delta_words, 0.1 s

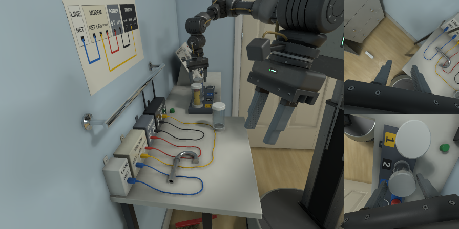R 109 378 1133, 0 100 0, -97 0 -23, 69. L 141 216 331, -31 95 -9, -28 0 96, 46. Camera 528, -5 45 89, 99 10 0

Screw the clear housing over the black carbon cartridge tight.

R right 0 ccw 2 close 17 L right 0
